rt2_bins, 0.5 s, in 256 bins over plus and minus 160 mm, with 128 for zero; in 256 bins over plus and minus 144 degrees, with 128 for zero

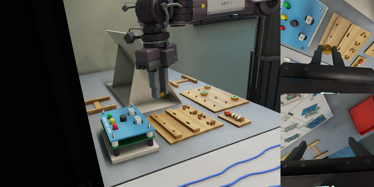R 429 -111 212, 0 0 -100, 0 -100 0, 110. L 354 414 124, -2 1 -100, -63 -77 1, 25. Base. Camera 334 938 322, 13 -93 -36, -99 -10 -9

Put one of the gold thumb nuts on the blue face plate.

0 128 128 128 128 128 128 0 173 180 133 126 125 177 255 128 128 128
